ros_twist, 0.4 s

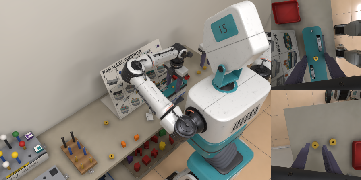R 447 -388 897, 0 0 -100, 18 98 0, 41. L 374 -32 974, 1 -1 -100, -100 -8 -1, 56. Base. Camera -320 747 2070, 54 -40 -74, -60 -80 0

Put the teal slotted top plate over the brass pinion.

right_twist: {linear: {x: 0.000, y: 0.000, z: 0.000}, angular: {x: 0.00, y: 0.00, z: 0.00}}
right_gripper: {position: 0.041}
left_twist: {linear: {x: 0.000, y: 0.000, z: 0.000}, angular: {x: 0.00, y: 0.00, z: 0.00}}
left_gripper: {position: 0.067}
cmd_vel: {linear: {x: 0.000, y: 0.000}, angular: {z: 0.000}}
